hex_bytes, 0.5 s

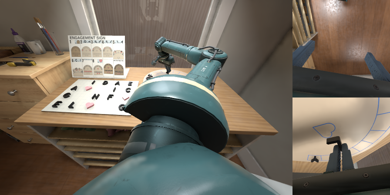R 167 312 687, 39 88 28, -60 1 80, 6. L -386 62 -143, 0 100 0, -31 0 -95, 110. Base. Head -72 40. Camera 1197, 0 64 76, 100 0 0

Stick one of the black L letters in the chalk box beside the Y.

33252CB988EB8219CBFFE800800800800800800000800800800800800
